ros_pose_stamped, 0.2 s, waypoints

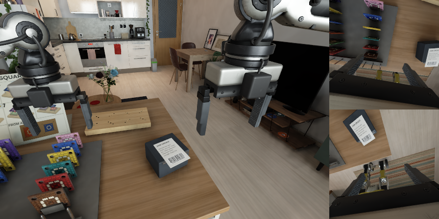R 348 -205 276, 0 0 -100, 0 -100 0, 110. L 485 153 231, 0 0 -100, 0 -100 0, 110. Base. Head -13 30. Camera 128 -21 455, 85 -20 -50, -23 -97 0
right_pose: {position: {x: 0.3475, y: -0.2052, z: 0.2758}, orientation: {x: 1.000, y: 0.000, z: 0.000, w: 0.000}}
right_gripper: {position: 0.1100}
left_pose: {position: {x: 0.4854, y: 0.1531, z: 0.2307}, orientation: {x: 1.000, y: 0.000, z: 0.001, w: 0.000}}
left_gripper: {position: 0.1100}
base: {forward: 0.0000, left: 0.0000, turn_left: 0.000}
head: {pan: -0.229, tilt: 0.518}

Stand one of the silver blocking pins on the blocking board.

right_pose: {position: {x: 0.3475, y: -0.2048, z: 0.2758}, orientation: {x: 1.000, y: 0.000, z: 0.000, w: 0.000}}
left_pose: {position: {x: 0.4854, y: 0.1535, z: 0.2308}, orientation: {x: 1.000, y: 0.000, z: 0.000, w: 0.000}}
base: {forward: 0.0000, left: 0.0000, turn_left: 0.120}
